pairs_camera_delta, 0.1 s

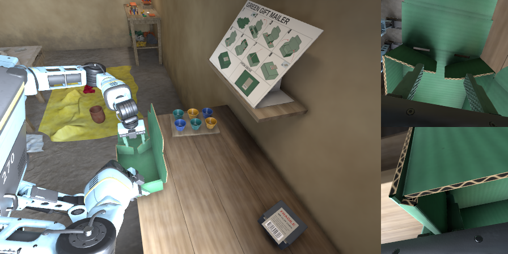R -187 269 785, 41 54 74, -33 -67 67, 9. L -268 76 899, -5 72 69, 96 -16 23, 67. Base. Camera 1553, 6 -72 -69

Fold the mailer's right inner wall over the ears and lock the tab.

R: position x=+0 y=+13 z=+10 rotation rx=+0.1 ry=+0.1 rz=+0.0 grip=-1 | L: position x=-4 y=+11 z=+11 rotation rx=-0.3 ry=-1.1 rz=+0.9 grip=-1 | base forward=+0 left=+0 turn_left=+0.0
